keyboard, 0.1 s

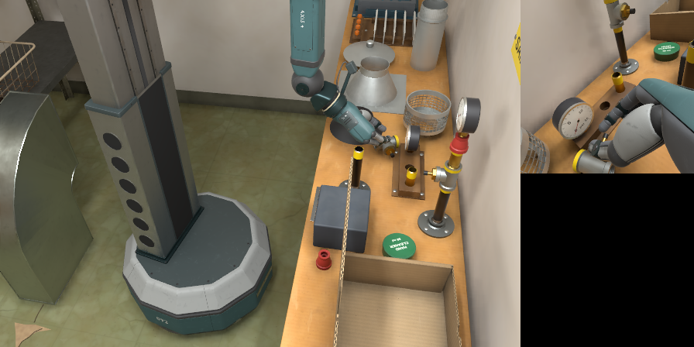R 263 787 933, 74 59 32, 22 24 -95, 7, tips 16 29 124, 16 59 124, 7 44 66. Base. Camera 862, -4 70 72, 100 5 0

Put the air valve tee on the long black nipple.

> r5 x3 index -1 0 1 middle 0 -1 4
